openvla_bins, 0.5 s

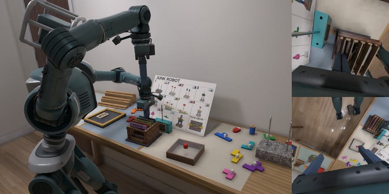R -9 -73 856, 6 93 35, -6 -35 94, 110. L 7 120 1337, 7 94 35, -55 32 -77, 2. Base. Camera 682, -6 -93 -35

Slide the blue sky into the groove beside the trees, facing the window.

128 128 128 128 128 128 255 128 129 128 128 128 128 32 128 128 128
